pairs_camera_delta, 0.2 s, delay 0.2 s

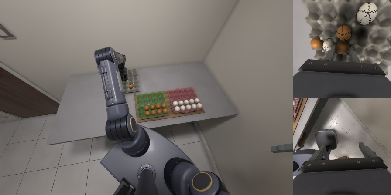R 528 223 345, 0 53 85, 82 49 -30, 110. L -256 -186 951, -22 54 81, 96 -1 27, 43. Base. Head 35 58. Camera 1567, 0 -53 -85

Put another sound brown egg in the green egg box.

R: position x=+0 y=+0 z=+0 rotation rx=+0.1 ry=+0.0 rz=+0.0 | L: position x=+0 y=+0 z=+0 rotation rx=-0.1 ry=+0.0 rz=+0.0 grip=-6 | base forward=+0 left=+0 turn_left=+0.0 | head pan=-0.1 tilt=+0.0
